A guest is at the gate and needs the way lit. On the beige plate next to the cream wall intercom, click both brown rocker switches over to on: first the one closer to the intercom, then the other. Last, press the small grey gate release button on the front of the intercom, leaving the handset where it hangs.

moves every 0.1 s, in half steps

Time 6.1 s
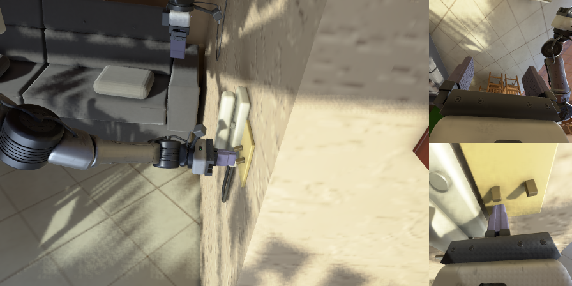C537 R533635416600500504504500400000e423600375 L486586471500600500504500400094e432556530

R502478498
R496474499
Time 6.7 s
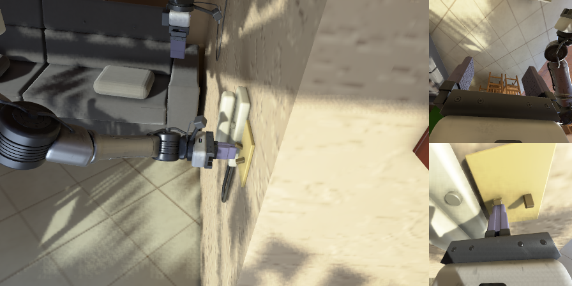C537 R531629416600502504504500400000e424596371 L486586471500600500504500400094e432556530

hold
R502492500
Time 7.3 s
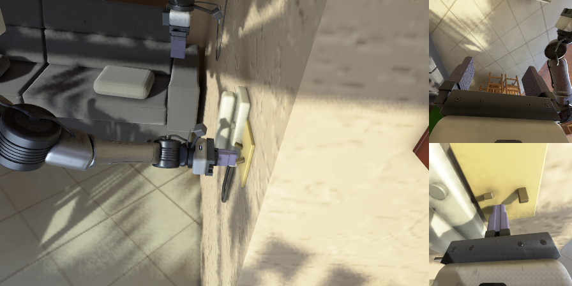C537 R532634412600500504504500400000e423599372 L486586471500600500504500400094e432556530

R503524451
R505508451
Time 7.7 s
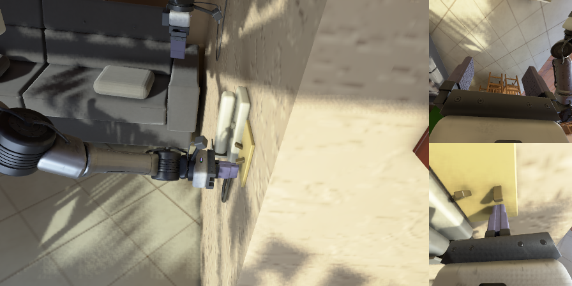C537 R533635404600500504504500400000e422599369 L486586471500600500504500400094e432556530

R499476494
R496472499
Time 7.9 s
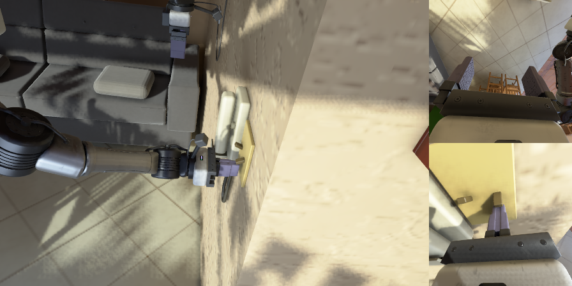C537 R533633404600501504504500400000e422598368 L486586471500600500504500400094e432556530

R494470499
R496468499
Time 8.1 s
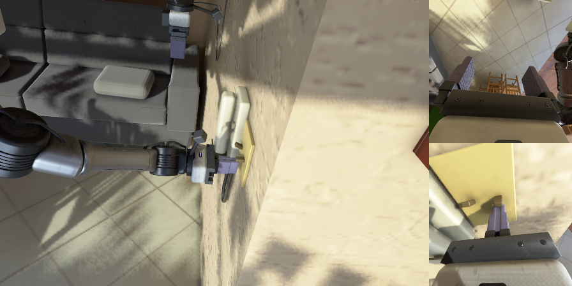C537 R532630403600501504504500400000e421597365 L486586471500600500504500400094e432556530

R500476498
hold
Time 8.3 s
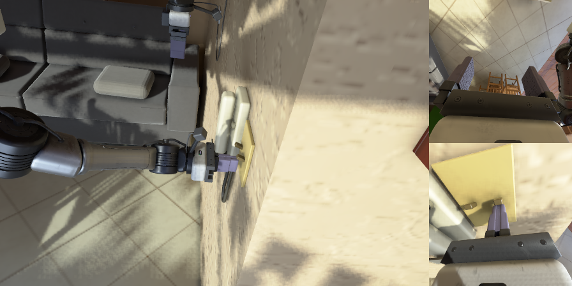C537 R532629403600501504504500400000e421596364 L486586471500600500504500400094e432556530

hold
hold
R486494502
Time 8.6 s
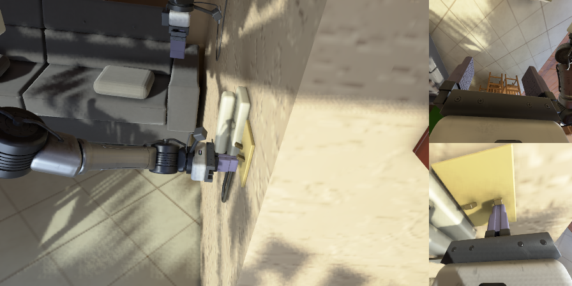C537 R532629403600502504504500400000e421596364 L485586471500600500504500400094e432556530

R471496510e489498479
R460492534e492496483
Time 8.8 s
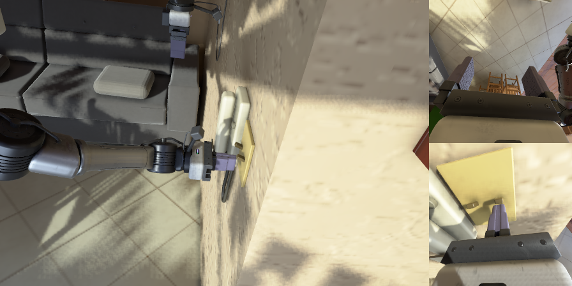C537 R530628404600500504504500400000e420595362 L486586471500600500504500400094e432556530

R462490558e499496496
R471482579e508498513
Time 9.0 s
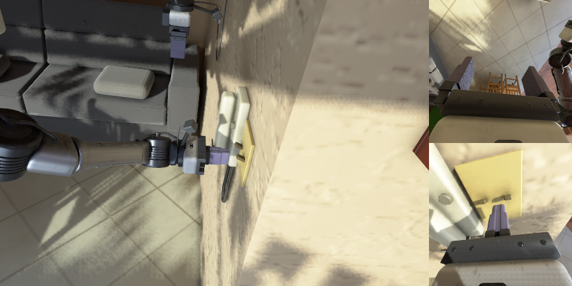C537 R525627409600500504504500400000e420595361 L486586471500600500504500400094e432556530

R484474585e516496528
R495470581e521494537
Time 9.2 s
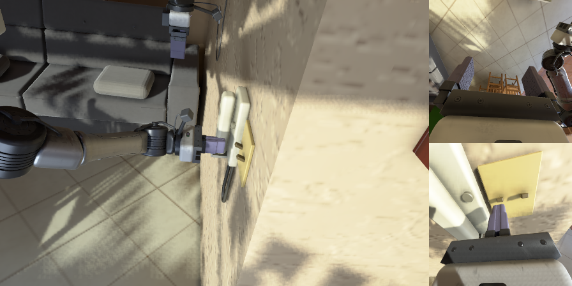C537 R523624418600500504504500400000e422594364 L486586471500600500504500400094e432556530

R504474570
R511484551
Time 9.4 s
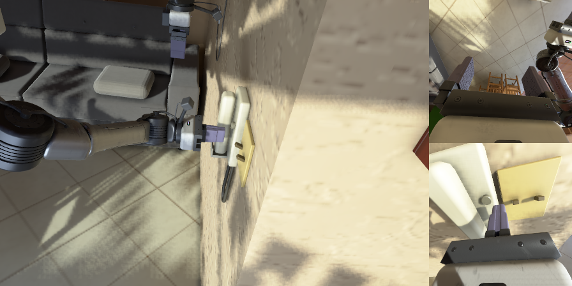C537 R523622425600500504504500400000e424594368 L486586471500600500504500400094e432556530

R519492532
R524498515
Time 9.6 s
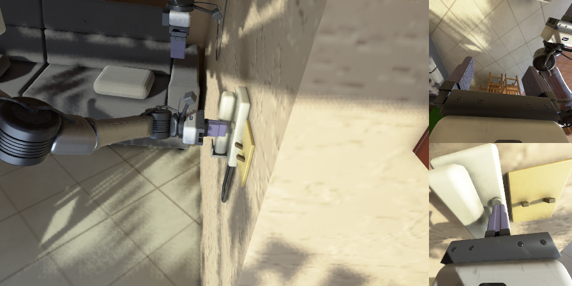C537 R525621429600500504504500400000e425594371 L486586471500600500504500400094e432556530

R527498504
R524500501
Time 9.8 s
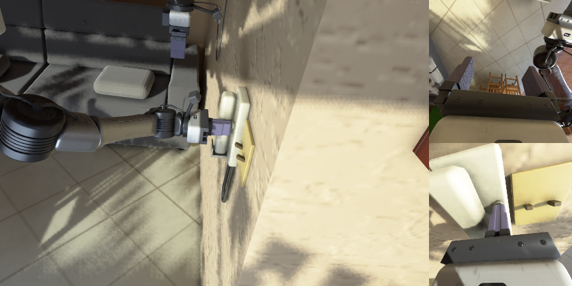C537 R527621430600500504504500400000e426594374 L486586471500600500504500400094e432556530

R522500499
hold
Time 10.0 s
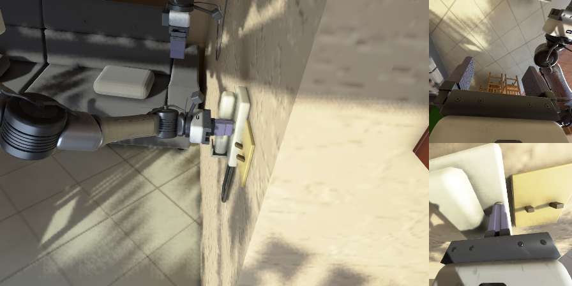C537 R529621430600500504504500400000e426594375 L485586471500600500504500400094e432556530

R516500498
hold
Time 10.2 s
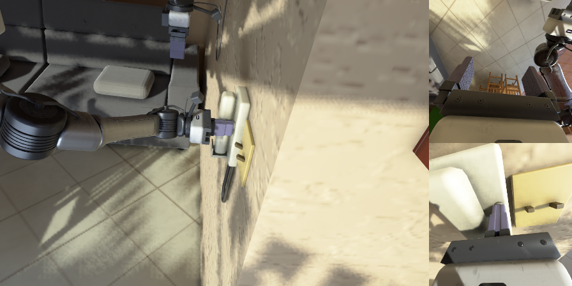C537 R529621430600500504504500400000e426594375 L485586471500600500504500400094e432556530

hold
R490500497
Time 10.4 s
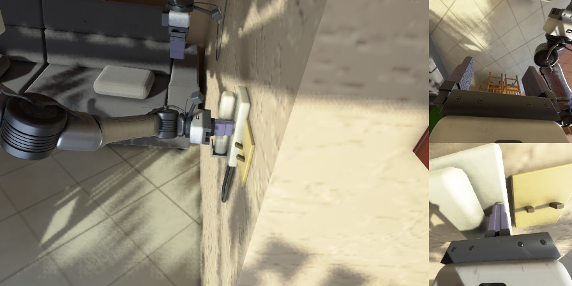C537 R528621430600499504504500400000e426594375 L485586471500600500504500400094e432556530

R461500497
R431502496
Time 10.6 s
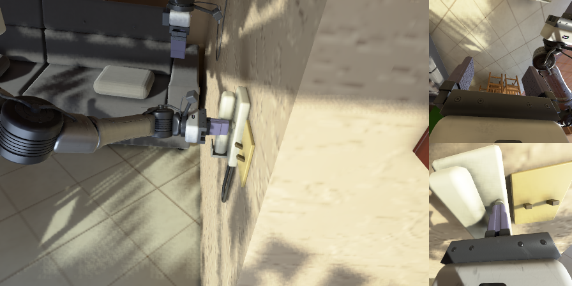C537 R524620429600500504504500400000e425594372 L486586471500600500504500400094e432556530

R408506493500500500540e471502437
R401508488500500500540
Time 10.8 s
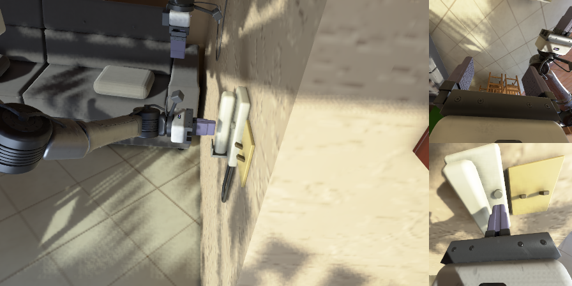C537 R514621428600500504504500400000e423595366 L486586471500600500504500400094e432556530

R405506485500500500540
R417506485500500500540
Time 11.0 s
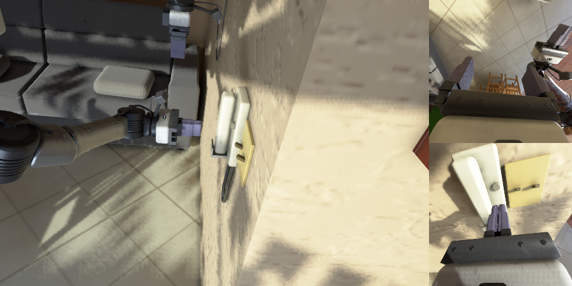C537 R504622427600500504504500400005e419595360 L486586471500600500504500400094e432556530

R432506489500500500540
R461504493500500500540
